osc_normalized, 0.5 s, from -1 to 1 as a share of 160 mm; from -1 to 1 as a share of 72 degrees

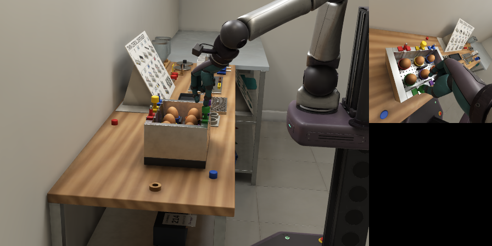R 446 252 193, -1 2 -100, 65 -76 -2, 15, tips 15 26 124, 15 68 126, 6 44 74, -10 41 66, -21 40 59. Base. Camera 375 1628 593, 8 -94 -33, -99 -10 3

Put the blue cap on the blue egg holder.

[-0.112, 0.294, 0.113, 0.021, -0.024, -0.007, 0.68, 0.000, 0.000, 0.000, 0.000, 0.000, 0.000, 0.000, 0.000, 0.000, 0.000, 0.000, 0.000, 0.000, 0.000, 0.000, 0.000, 0.000, 0.000]
